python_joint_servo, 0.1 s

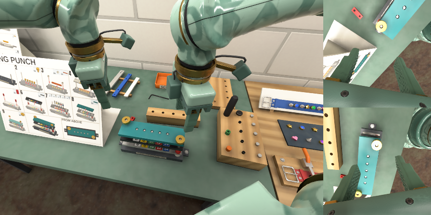R joints 127 47 -106 135 139 -96 34, 322 -166 239, 0 2 -100, -98 19 0, 60. L joints 121 9 -108 86 -92 94 -57, 464 -1 241, 0 0 -100, -99 17 0, 60. Torso joints 351. Base. Head -22 49. Camera 133 -29 525, 61 -25 -75, -38 -93 0
right.servo_j([2.215, 0.820, -1.844, 2.359, 2.425, -1.672, 0.589])
right.gripper.move(0.060)
left.servo_j([2.113, 0.151, -1.888, 1.508, -1.609, 1.637, -0.992])
left.gripper.move(0.060)
torso.move(0.351)
base.move(0.000, 0.000, 0.000)
head.move(-0.387, 0.847)

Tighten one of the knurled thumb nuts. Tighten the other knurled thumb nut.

right.servo_j([2.235, 0.817, -1.838, 2.349, 2.461, -1.687, 0.585])
left.servo_j([2.126, 0.154, -1.888, 1.499, -1.602, 1.655, -1.013])
head.move(-0.390, 0.847)
